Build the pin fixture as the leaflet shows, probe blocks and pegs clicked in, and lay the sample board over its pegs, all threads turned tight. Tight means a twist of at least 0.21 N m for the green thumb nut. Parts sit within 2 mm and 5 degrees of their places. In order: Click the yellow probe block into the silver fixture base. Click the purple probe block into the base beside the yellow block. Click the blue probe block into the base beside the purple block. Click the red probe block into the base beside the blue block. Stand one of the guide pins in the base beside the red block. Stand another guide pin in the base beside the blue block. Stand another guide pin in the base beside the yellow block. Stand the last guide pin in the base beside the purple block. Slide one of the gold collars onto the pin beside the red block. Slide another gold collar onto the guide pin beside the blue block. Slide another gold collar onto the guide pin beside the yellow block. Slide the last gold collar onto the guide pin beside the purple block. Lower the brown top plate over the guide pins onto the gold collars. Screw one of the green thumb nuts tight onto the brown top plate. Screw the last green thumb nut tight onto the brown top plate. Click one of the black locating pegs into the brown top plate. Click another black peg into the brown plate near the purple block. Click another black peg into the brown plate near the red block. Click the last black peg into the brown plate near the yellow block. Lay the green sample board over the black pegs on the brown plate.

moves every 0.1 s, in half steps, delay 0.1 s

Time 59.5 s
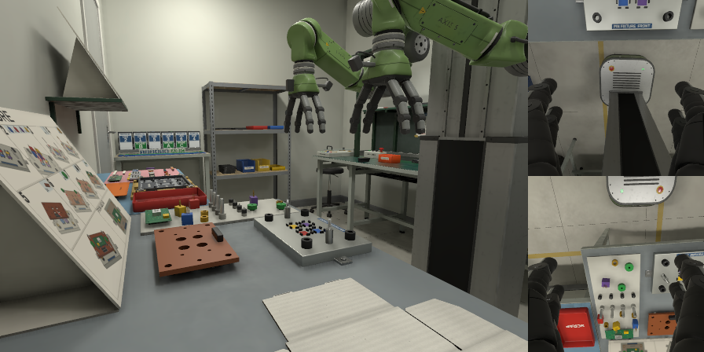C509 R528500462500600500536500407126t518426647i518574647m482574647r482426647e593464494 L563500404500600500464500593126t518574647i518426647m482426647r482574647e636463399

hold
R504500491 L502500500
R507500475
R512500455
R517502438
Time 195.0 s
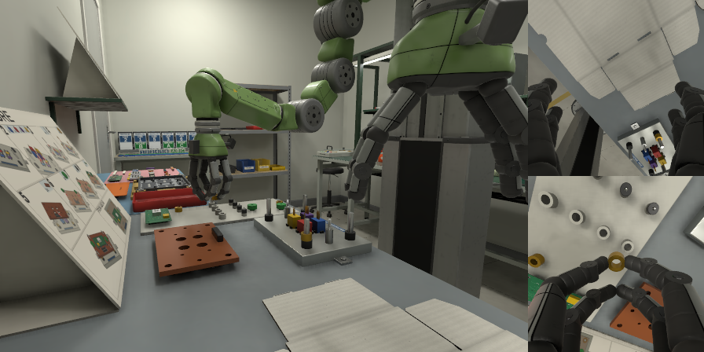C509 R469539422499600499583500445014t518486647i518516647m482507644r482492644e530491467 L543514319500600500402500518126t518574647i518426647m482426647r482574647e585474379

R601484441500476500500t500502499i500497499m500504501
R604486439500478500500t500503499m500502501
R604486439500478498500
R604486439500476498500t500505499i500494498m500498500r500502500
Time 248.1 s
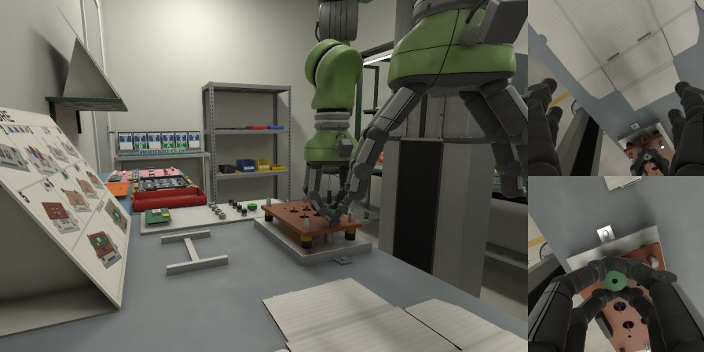C509 R530538378500600500400500492000t519493647i518500644m482505646r482499644e549481453 L543514319500600500402500518126t518574647i518426647m482426647r482574647e585475379

R500500502
Rt499512494i500488494m500484491r500513493
hold
Rm500483491
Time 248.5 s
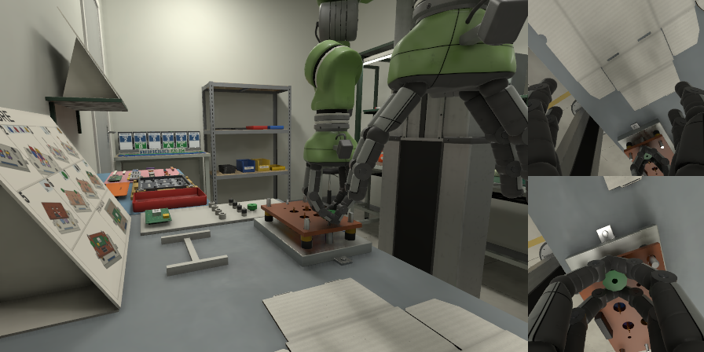C509 R530539378500600500400500492000t519493647i518500644m482505646r482499644e549481453 L543514319500600500402500518126t518574647i518426647m482426647r482574647e585475379

Ri500487493r500514493
Rt499513494m500482491
Rt499513493
Rt499514493i500486492m500481490r500515492
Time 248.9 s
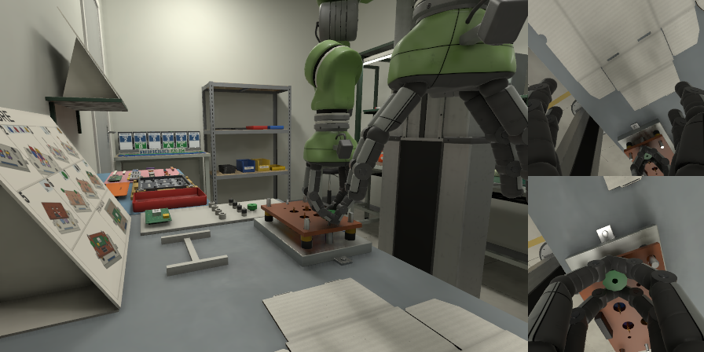C509 R530539378500600500400500492000t519493647i518500644m482505646r482499645e549481453 L543514319500600500402500518126t518574647i518426647m482426647r482574647e585475379

R502502502
R502504502i500485492
R502504502
R502504502
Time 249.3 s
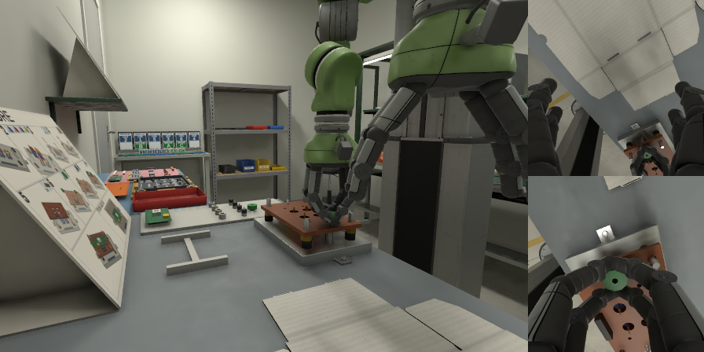C509 R530539378500600500400500492000t519493647i518500644m482505646r482499645e549481453 L543514319500600500402500518126t518574647i518426647m482426647r482574647e585475379

hold
hold
Rm500480489
Rr500516491
hold
R500500500
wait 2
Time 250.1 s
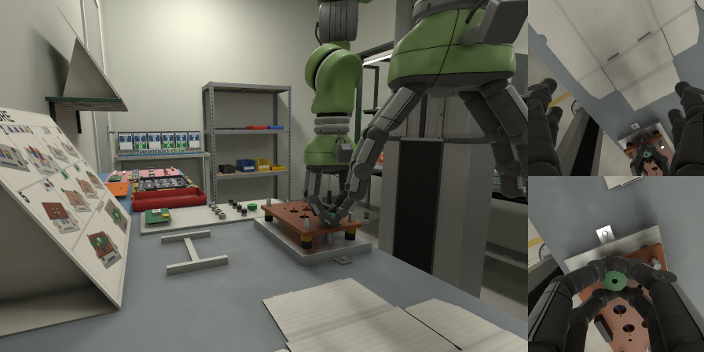C509 R530540378500600500400500493000t519493647i518500644m482505647r482499645e549481453 L543514319500600500402500518126t518574647i518426647m482426647r482574647e585475379

hold
R500500500500522500500
R500500502500548500500
R500500502500582500500
R500502502500610500500
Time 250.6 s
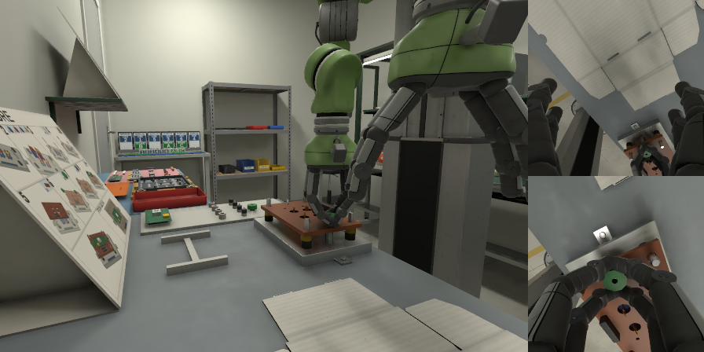C509 R530540378500600500400500508000t519493647i518500644m482505647r482499645e549482453 L543514319500600500402500518126t518574647i518426647m482426647r482574647e585475379

R500500502500624502500
R499500504500626502500
R499500504500626500500t499516492
R499500504500628500500
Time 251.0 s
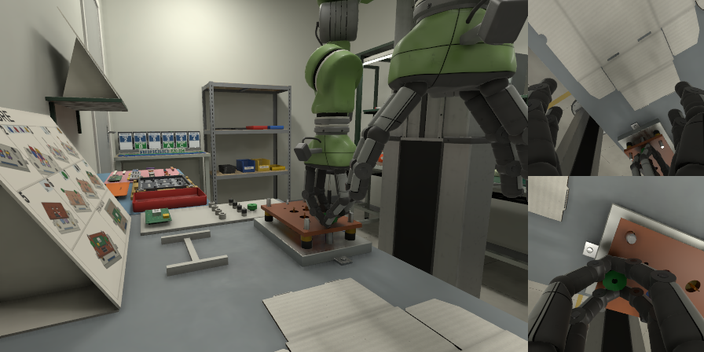C509 R530540378500600500438500578000t519492647i518499644m482506647r482499644e549484453 L543514319500600500402500518126t518574647i518426647m482426647r482574647e585475379

R499500504500626500500
R499500504500626502500
R499500504500626500500
R499500504500628500500
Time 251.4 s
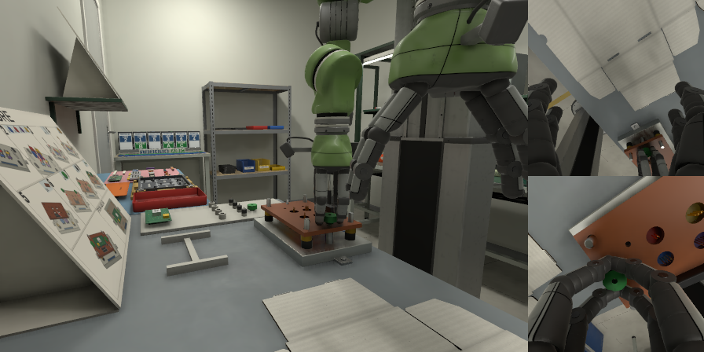C509 R531540378500600500533500595000t519492647i518500644m482506647r482499644e549488453 L543514319500600500402500518126t518574647i518426647m482426647r482574647e585475379

R499500504500628500500
R501500504502626500500
R501500504502626500500
R501500504500626500500
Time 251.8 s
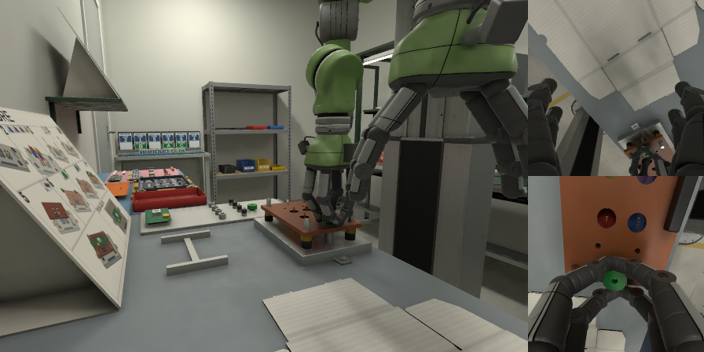C509 R531540378500600500590500544000t519492647i518500644m482506647r482500644e549489453 L543514319500600500402500518126t518574647i518426647m482426647r482574647e585475379

R501500504500626500500
R501500504500626500500
R502500502500626500500
R502500502500628500500
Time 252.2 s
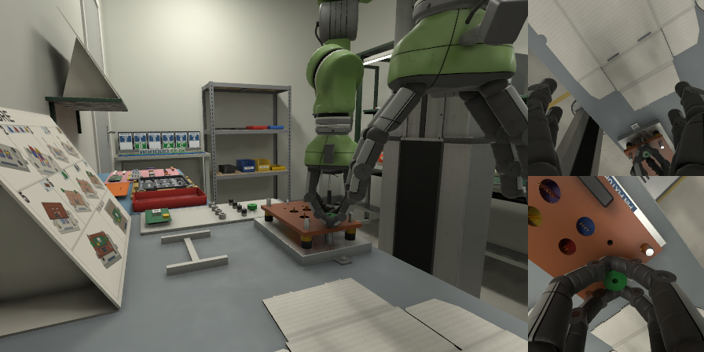C509 R531540378500600500585500447000t519493647i518500644m482506647r482500644e549492452 L543514319500600500402500518126t518574647i518426647m482426647r482574647e585475379

R502500502500626498500r500515492
R502500502500626498500
R502500502500626500500
R502500502500626500500
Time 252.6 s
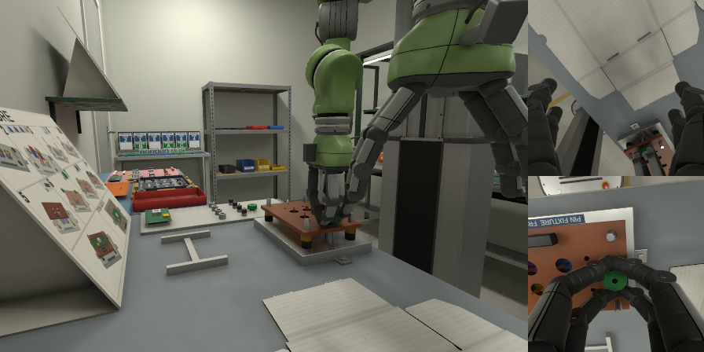C509 R531540378500600500523500403000t519493647i518500644m482506647r482500644e549493451 L543514319500600500402500518126t518574647i518426647m482426647r482574647e585475379

R500500502500626500500
R500500502500618500500
R502500502500576500500
hold
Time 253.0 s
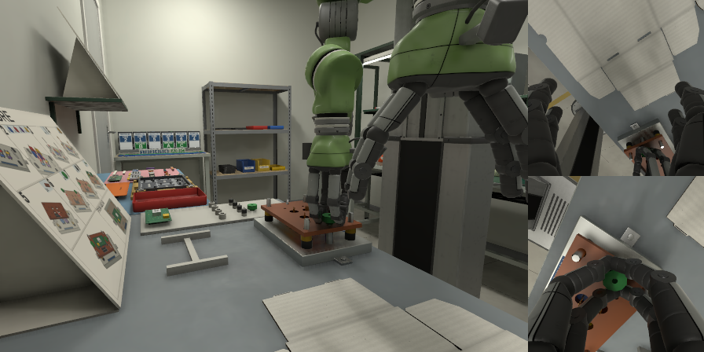C509 R530540378500600500440500420000t519492647i518499644m482506647r482500644e549494451 L543514319500600500402500518126t518574647i518426647m482426647r482574647e585475379

hold
hold
R502500500500496500500t499513493i500488493m500482490r500512493
R502500500500488500500t499504496i500500498m500493495r500501498
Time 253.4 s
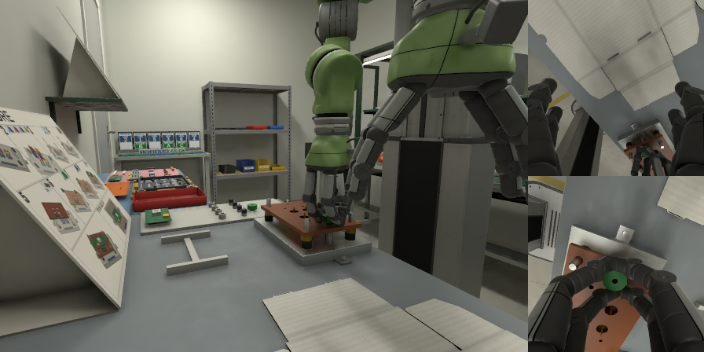C509 R530540378500600500430500429000t519492647i518500644m482506647r482500644e549494451 L543514319500600500402500518126t518574647i518426647m482426647r482574647e585475379

R502498502500470500500t500494499i500513502m500507499r500488501
R502498502498448500500t500490500i500517503m500512500r500483502
R502496500498418500500t500489501i500519503m500514501r500482503
R502498502500392500500i500515503r500485503
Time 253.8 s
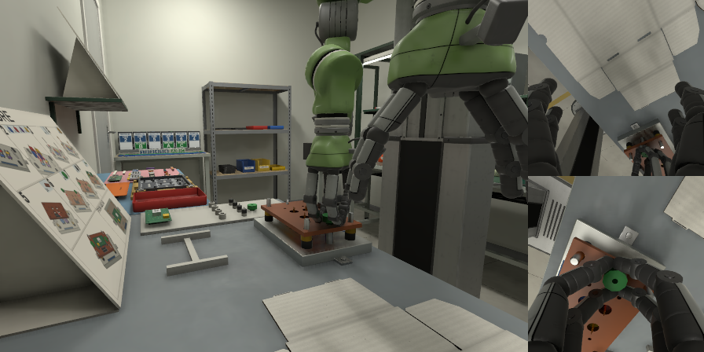C509 R530540378500600500445500416004t519488646i518508645m482510645r482492645e549494451 L543514319500600500402500518126t518574647i518426647m482426647r482574647e585475379

R502498502500378500500t500499500i500505501m500503501r500495501
R501500504500374500500i500499500r500501500
R500498502500374500500
R500498502500376500500
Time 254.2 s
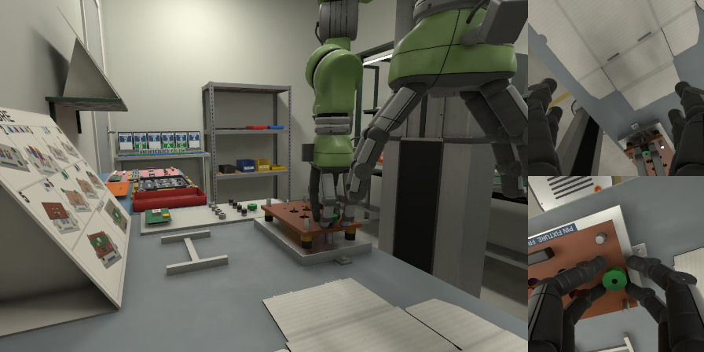C509 R531540378500600500524500403021t519482646i518520647m482518647r482480647e549493451 L543514319500600500402500518126t518574647i518426647m482426647r482574647e585475379

R502498502500376500500
R502498502500374500500
R502498502498374500500
R501498504498374500500
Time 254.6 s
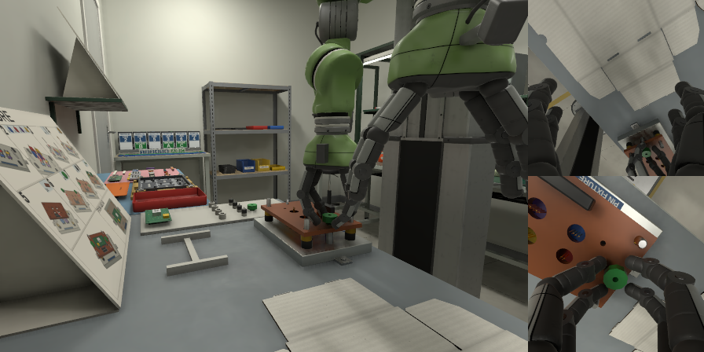C509 R531540378500600501595500468019t519482646i518518647m482518647r482482647e549491451 L543514319500600500402500518126t518574647i518426647m482426647r482574647e585475379

R501498504500376500500
R502500502500376502500
R502498502500374502500
R502498502500374500500
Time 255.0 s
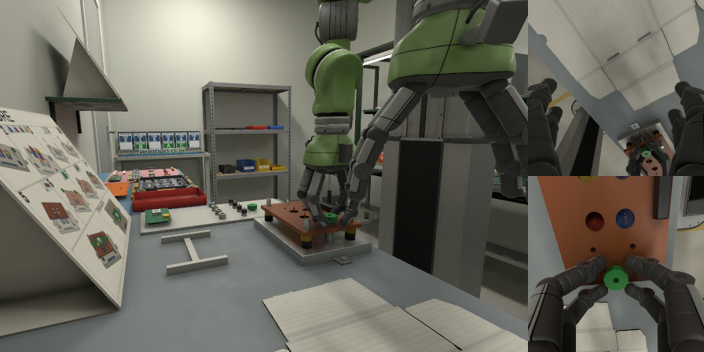C509 R531540378500600500590500543019t519483646i518518647m482518647r482482647e549489452 L543514319500600500402500518126t518574647i518426647m482426647r482574647e585475379

R500498502500374500500
R500498502500374500500
R501498504500376500500
R502498502498376500500
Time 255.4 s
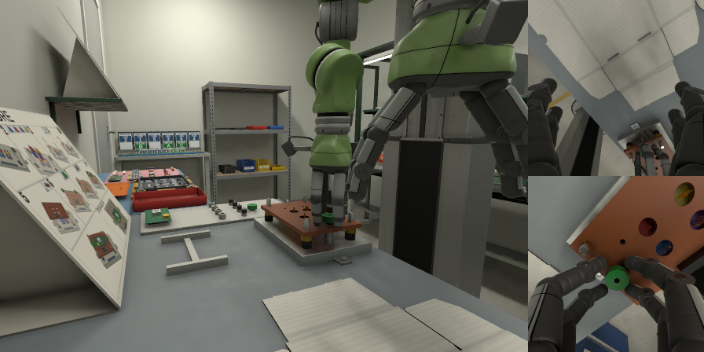C509 R530540378500600501511500599019t519483646i518518647m482518647r482482647e549487452 L543514319500600500402500518126t518574647i518426647m482426647r482574647e585475379

R502498502498374500500
R502498502500374500500
R502498502500374500500
R501498504500376500500
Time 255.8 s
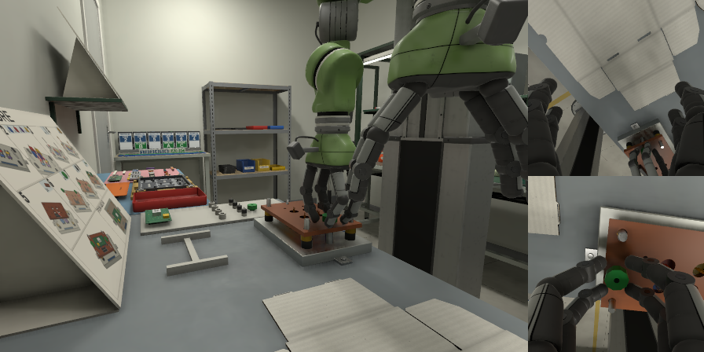C509 R531540378500600500438500578019t519483646i518518647m482518647r482482647e549485452 L543514319500600500402500518126t518574647i518426647m482426647r482574647e585475379

R499498504500376500500
R502498502500384500500
R502498502498424500500
R502498502498468500500
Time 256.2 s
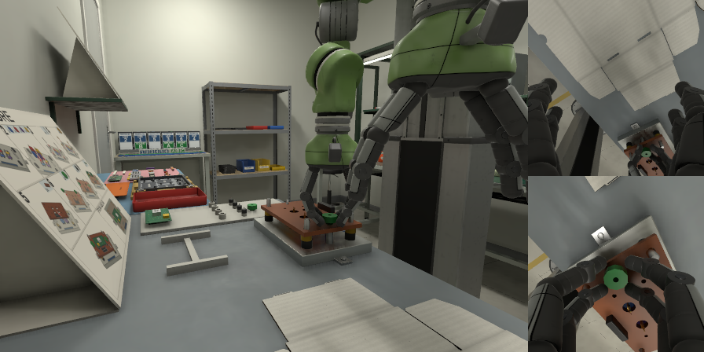C509 R531540378500600500400500503019t519483646i518518647m482518647r482482647e549482453 L543514319500600500402500518126t518574647i518426647m482426647r482574647e585475379

hold
hold
R500498502500502500500t500502500i500497500m500497500r500503500
R500498502500504500500t500504500i500495500m500495500r500505500
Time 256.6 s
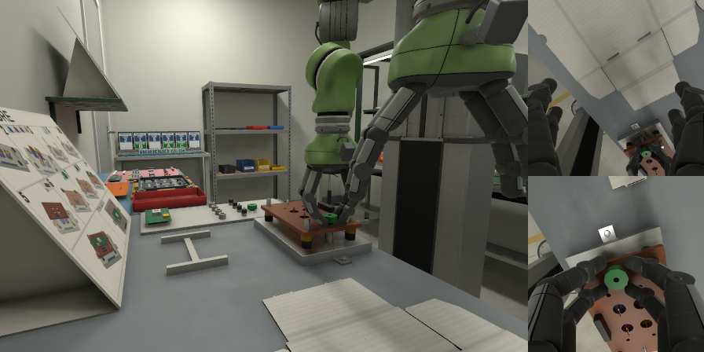C509 R531540378500600500401500489019t519483646i518518647m482518647r482482647e549482453 L543514319500600500402500518126t518574647i518426647m482426647r482574647e585475379

Rt500504500m500495500r500505500
R502500502500504500500t500504500i500495500m500495500r500505500
R502500502500504500500t500504500i500495500m500494500r500505500
R502498502500506500500t500504500i500495500m500494500r500505500
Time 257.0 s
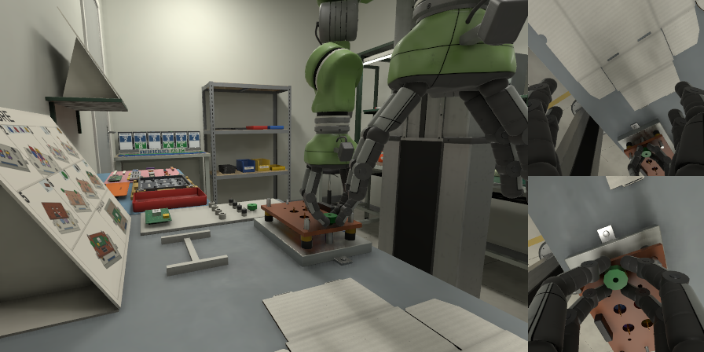C509 R531540378500600500400500492009t519488646i518512647m482512647r482488647e549482453 L543514319500600500402500518126t518574647i518426647m482426647r482574647e585475379

R502498502500506500500t500504500i500495500m500494500r500505500
R502498502500508500500t500504500i500495500m500495500r500505500
R502498502500512500500t500504501i500495500r500505500
R502498502500518500500t500501500i500497499m500496499r500503499
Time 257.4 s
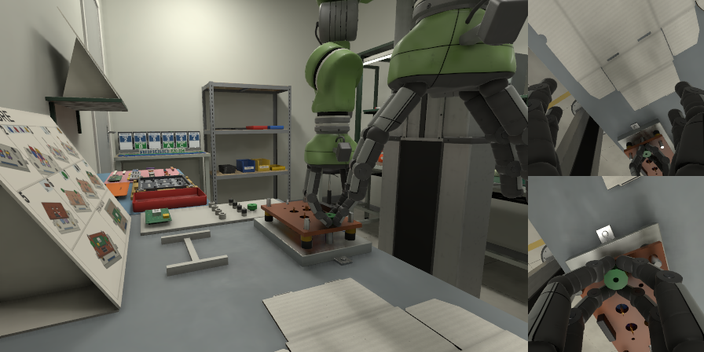C509 R531540378500600500400500497000t519492647i518508647m482507648r482492647e549482453 L543514319500600500402500518126t518574647i518426647m482426647r482574647e585475379

R502500502500532500500t500506497i500489495m500488495r500511495
R502500502500550500500t500512494i500481491m500480490r500519491
R502498502500580502500t499511495i500484492m500481491r500516492
R502498502500606502500
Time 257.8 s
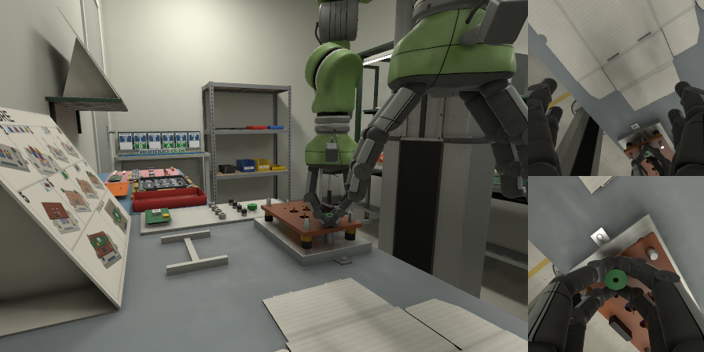C509 R531540378500600500403500525000t519494646i518505647m482506647r482495647e549483453 L543514319500600500402500518126t518574647i518426647m482426647r482574647e585475379

R502498502500620500500i500484492r500516492
R502498502498622500500t500512495i500482491m500479490r500518491
R502498502500622500500t500513493i500480489m500478488r500520489
R502498502500622500500t500514493m500477488r500521489
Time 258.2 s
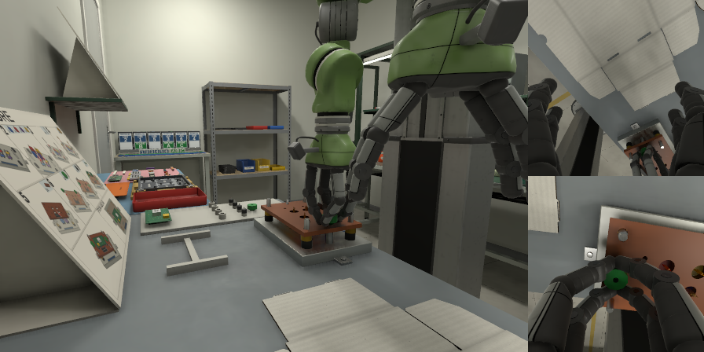C509 R531540378500600500454500589000t519494647i518505647m482506648r482495647e549485453 L543514319500600500402500518126t518574647i518426647m482426647r482574647e585475379

R502498502500624500500
R502498502500624502500
R500498502500622502500
R500498502500622500500
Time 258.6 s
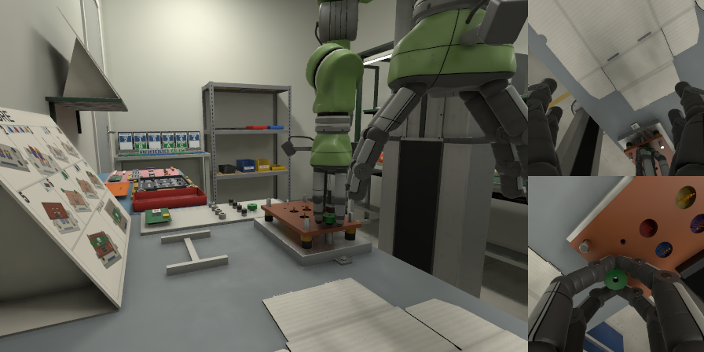C509 R531540378500600500539500592000t519494646i518505646m482506647r482495647e549488452 L543514319500600500402500518126t518574647i518426647m482426647r482574647e585475379

R500498502500624500500
R500498502500624500500
R502498502500622500500
R500498502500622500500
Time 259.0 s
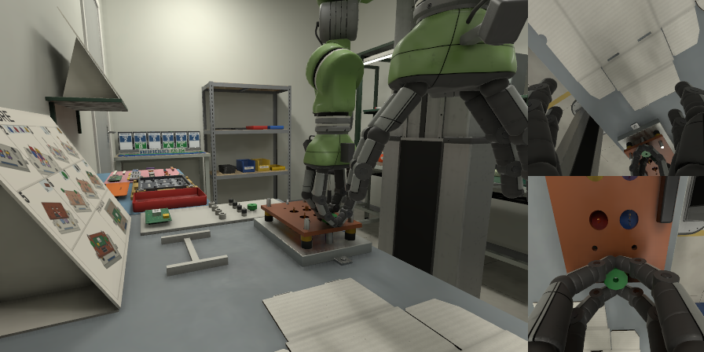C509 R531540378500600500598500519000t519494646i518505646m482506648r482495647e549490452 L543514319500600500402500518126t518574647i518426647m482426647r482574647e585475379

R500498502500622500500
R502498502500624500500
R502498502500624500500
R502498502500622500500
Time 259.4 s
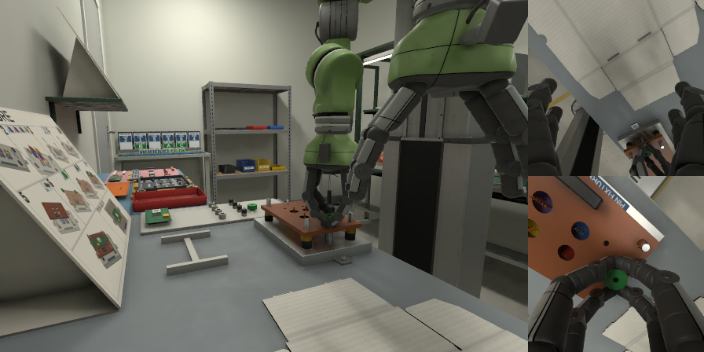C509 R531540378500600500577500437000t519494646i518505646m482506648r482495647e549492451 L543514319500600500402500518126t518574647i518426647m482426647r482574647e585475379

R502498502500622500500
R502498502500622500500
R502498502500622500500
R502498502500624500500
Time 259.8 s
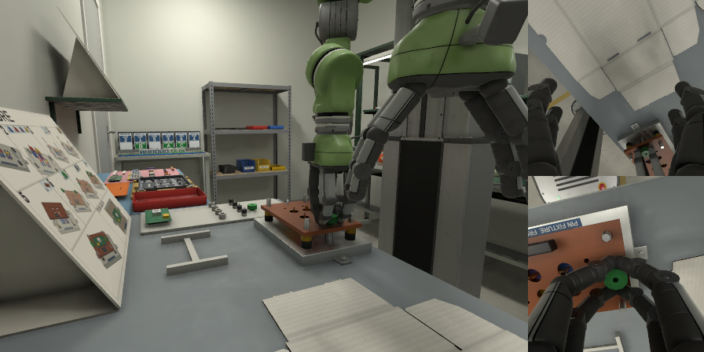C509 R531540378500600500513500401000t519494646i518505646m482506648r482495647e549493451 L543514319500600500402500518126t518574647i518426647m482426647r482574647e585475379

R502496502500624500500
R502496502500614500500
R502496502500574500500
hold
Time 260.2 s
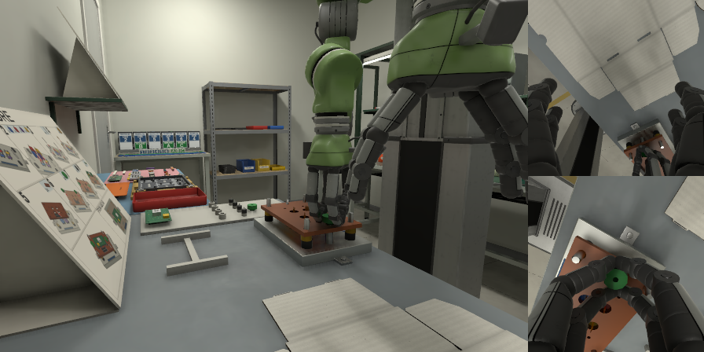C509 R530540378500600500436501423000t519494646i518505646m482504647r482498646e549494451 L543514319500600500402500518126t518574647i518426647m482426647r482574647e585475379

hold
R502496502498500500500
hold
hold
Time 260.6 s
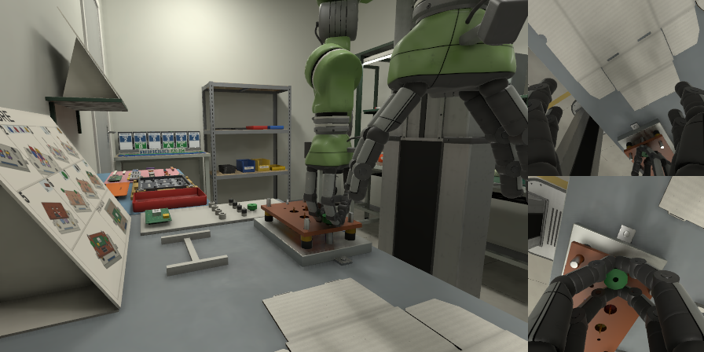C509 R530540378501600500432500427000t519494646i518505647m482504647r482498646e549494451 L543514319500600500402500518126t518574647i518426647m482426647r482574647e585475379

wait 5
R502494502500496502500t499511494i500482490m500482489r500515491
R502496502500488502500t499502497i500494495m500494494r500503496
R502496502500472500500t499492500i500507499m500508499r500490500
R502494502500450500500t499487501i500514501m500514500r500485501
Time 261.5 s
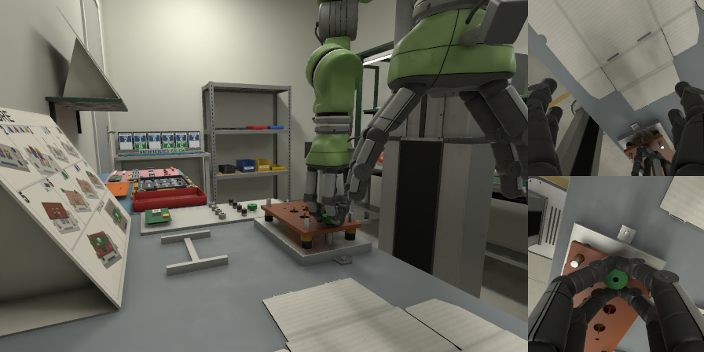C509 R530540378500600500436500423000t519494645i518505645m482504646r482497645e549494451 L543514319500600500402500518126t518574647i518426647m482426647r482574647e585475379

R502494502500418500500t500487502i500514502m500515502r500485502
R503498505500392500500t500493501m500510501r500488501
R502500502500378500500t500499500i500503500m500503500r500496500
R500500502500374500500r500501500
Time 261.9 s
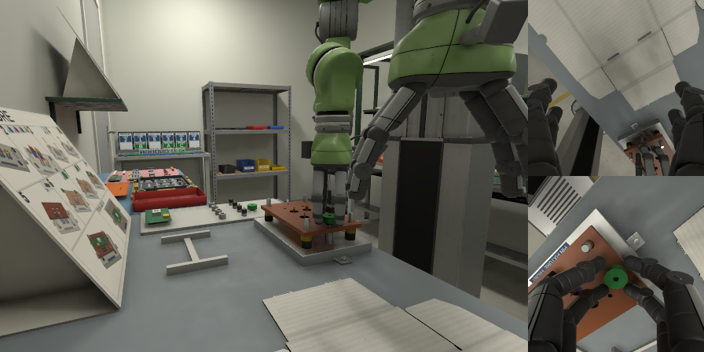C509 R531539378500600500482500402021t518481647i518518647m482518647r482482646e549493451 L543514319500600500402500518126t518574647i518426647m482426647r482574647e585475379

R500500502500374500500i500499500m500499500
R502498502500376500500
R501500504500376500500
R502498502500374500500
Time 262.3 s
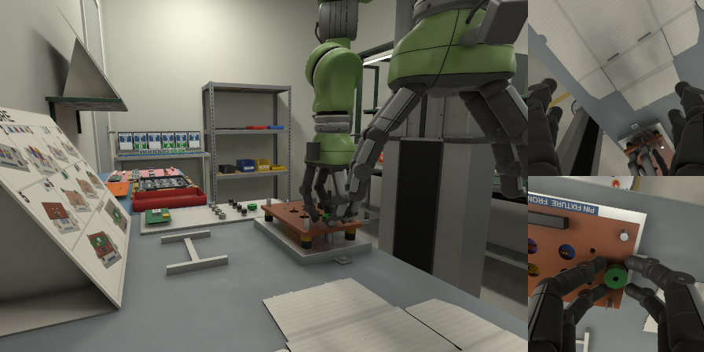C509 R531539378500600500565500424020t518482647i518518647m482518646r482482646e549492451 L543514319500600500402500518126t518574647i518426647m482426647r482574647e585475379

R502498502500374500500
R502498502500374500500
R501500504500374500500
R501500504500376500500
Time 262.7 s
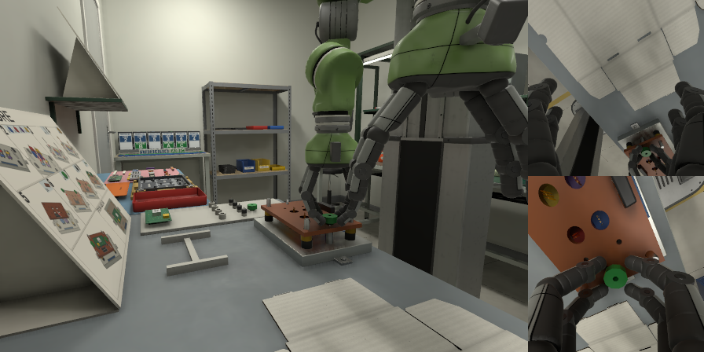C509 R531539378500600500600500504020t518482646i518518647m482518647r482483646e549490452 L543514319500600500402500518126t518574647i518426647m482426647r482574647e585475379

R502498502500376500500
R502498502500374500500
R502498502498374500500
R502498502498374500500
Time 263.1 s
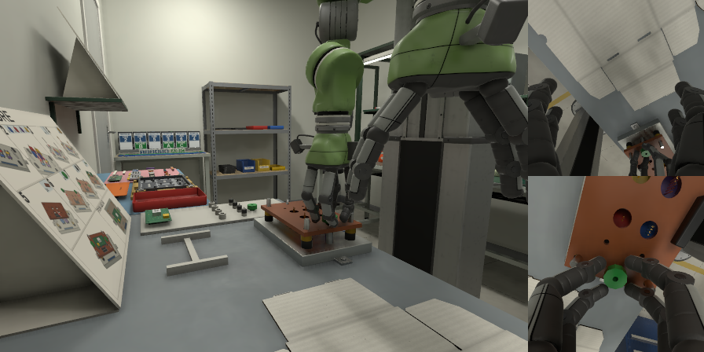C509 R531539378500600501560499580020t518482646i518518647m482518647r482483646e549488452 L543514319500600500402500518126t518574647i518426647m482426647r482574647e585475379

R500498502500376500500
R500498502500376500500
R502500502498374500500
R501500504498374500500
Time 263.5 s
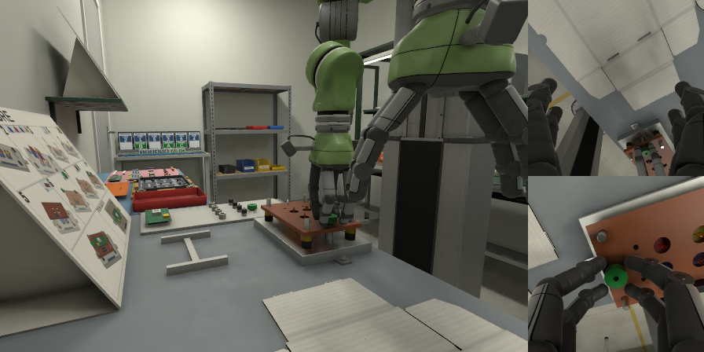C509 R531539378500600501475499597020t518482646i518518647m482518647r482483646e549486452 L543514319500600500402500518126t518574647i518426647m482426647r482574647e585475379

R501498504498376500500
R502498502500376500500
R500498502500374500500
R500498502500382500500
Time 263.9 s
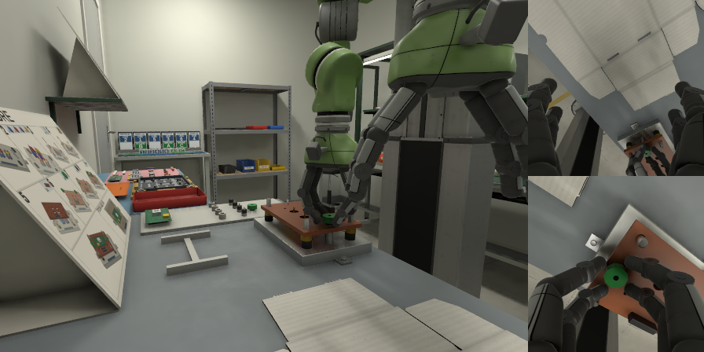C509 R531539378500600500405500531020t518482646i518518647m482518647r482483646e549483453 L543514319500600500402500518126t518574647i518426647m482426647r482574647e585475379

R501500504500424500500e500484502 Le500502500
R502498502
hold
hold
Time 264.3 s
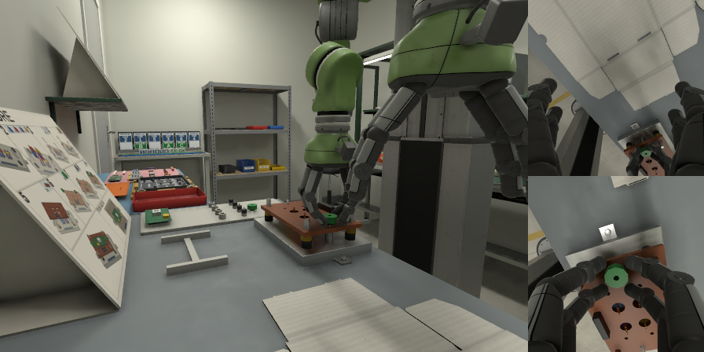C509 R531539378500600500401500486020t518482646i518518647m482518647r482483646e549481453 L543514319500600500402500518126t518574647i518426647m482426647r482574647e585475379

R500498502498500500500
hold
R502500502t500505500i500495500m500495500r500505500
R502500502500502500500
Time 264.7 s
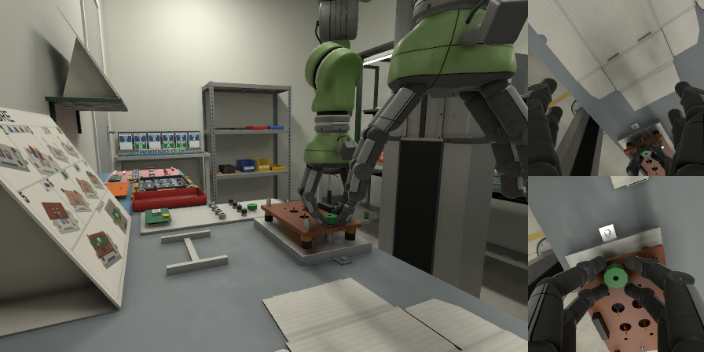C509 R531539378500600500401500486020t518482646i518518647m482518647r482483646e549481453 L543514319500600500402500518126t518574647i518426647m482426647r482574647e585475379

Rt500505500i500495500m500495500r500505500
R502498502500504500500t500505500i500494500m500495500r500505500
R502498502500504500500t500505500i500495500m500495500r500505500
R502498502500504500500t500505500i500494500m500495500r500505500
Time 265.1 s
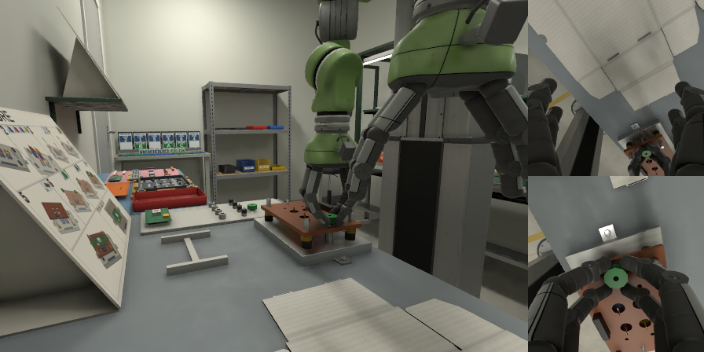C509 R531539378500600500401500488008t518488647i518512647m482512647r482488647e549481453 L543514319500600500402500518126t518574647i518426647m482426647r482574647e585475379

R502498502500506500500t500505500i500494499m500495500r500505500
R501500504500508500500t500503500i500496499m500497500r500503500
R501500504500510500500t500505498i500492496m500493497r500507497
R501500504500514500500t500509496i500486494m500487494r500512494
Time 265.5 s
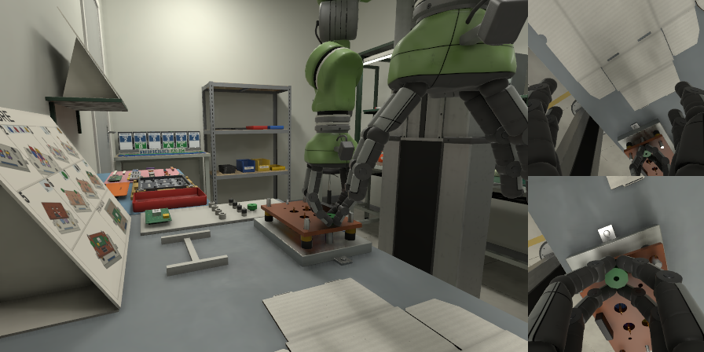C509 R531539378500600500400500493000t518493647i518508647m482508647r482493647e549481453 L543514319500600500402500518126t518574647i518426647m482426647r482574647e585475379

R502500502500524500500t500512494i500481491m500482491r500517492
R502498502500540500500t500513493i500480490m500481490r500517491
R501498504500566500500t500514493i500480489m500480489r500519490
R501498504500594500500t500512494i500482491m500482491r500516492
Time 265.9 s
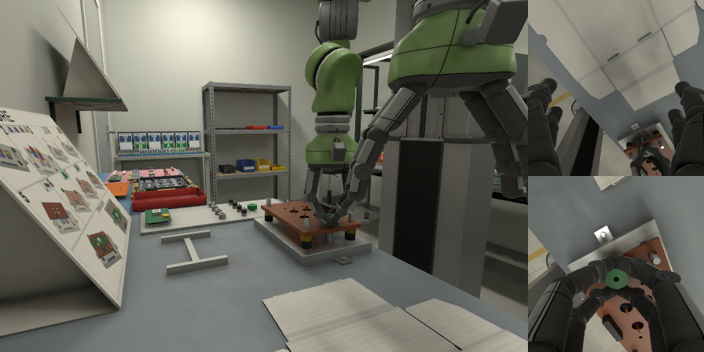C509 R531539378500600500401500515000t519494646i518506646m482506646r482495646e549482453 L543514319500600500402500518126t518574647i518426647m482426647r482574647e585475379

R501498504500614500500t500513493i500480489m500480489r500518490
R502498502500622500500
R502498502500624500500i500480490m500480490
R501496504500624500500
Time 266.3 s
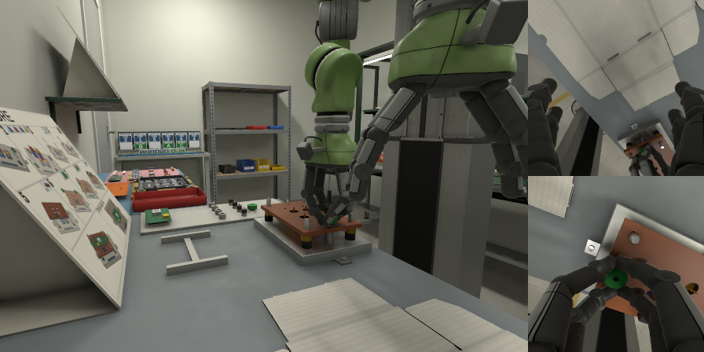C509 R531540378500600500442500582000t519494646i518505646m482506646r482495646e549485453 L543514319500600500402500518126t518574647i518426647m482426647r482574647e585475379

R501496504500624500500
R502498502500622500500r500516492
R500498502500622500500t499514493
R500498502500622500500
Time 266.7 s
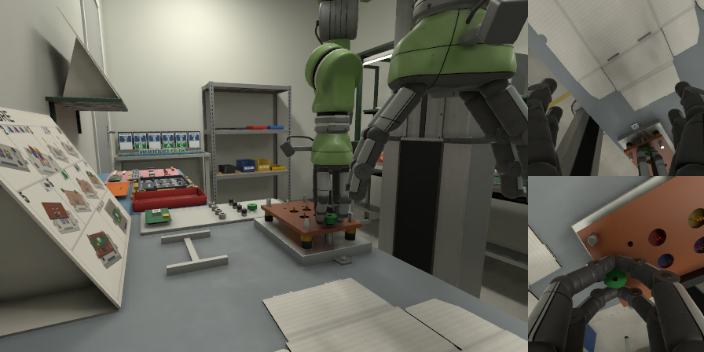C509 R531540378500600500515500599000t519494646i518505646m482504646r482497645e549487453 L543514319500600500402500518126t518574647i518426647m482426647r482574647e585475379

R500498502500624500500
R499496504500624500500
R501498504500622500500
R499498504500622500500
